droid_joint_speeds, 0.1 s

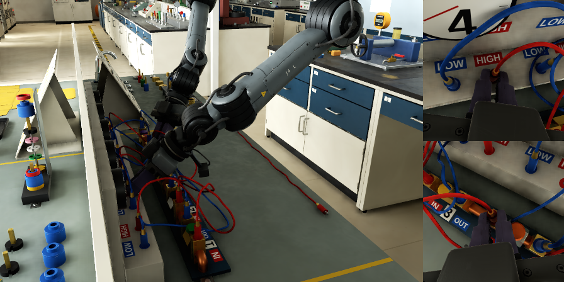R joints 14 26 -81 77 13 -20 38, 366 -21 72, 53 45 -71, 65 -76 0, 11. L joints -9 -2 7 72 -19 -20 -13, 460 199 72, 66 -23 -71, -33 -94 0, 11. Torso joints 736. Base. Camera 535 960 493, -29 -87 -39, -95 32 0

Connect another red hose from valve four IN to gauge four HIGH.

[-0.01, 0.01, -0.01, 0.01, 0.01, 0.00, 0.00, 0.65, -0.02, 0.00, 0.00, 0.01, 0.00, 0.00, 0.00, 0.65, 0.001, 0.000, 0.000, 0.00]
